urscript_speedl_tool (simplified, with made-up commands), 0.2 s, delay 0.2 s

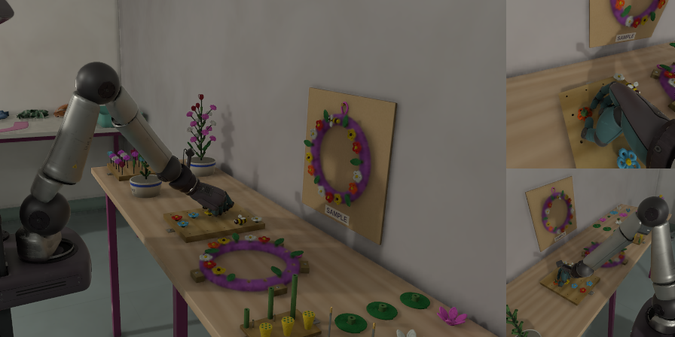R -92 534 1428, 14 82 55, 97 0 -23, 10, tips 17 28 106, 18 61 106, 6 45 64, -10 43 57, -22 41 52. Base. Camera 557, 1 26 96, 100 -3 0

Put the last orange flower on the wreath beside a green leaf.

speedl(in_tool([0.023, 0.003, -0.016, 0.00, 0.00, 0.00]), a=5)
rq_move(248)
set_thumb([0.001, 0.020, 0.000])
set_index([0.000, -0.020, 0.004])
set_middle([0.000, -0.004, 0.042])
set_ring([0.000, -0.006, 0.038])
set_little([0.001, -0.010, 0.031])
set_base([0.000, 0.000, 0.00])
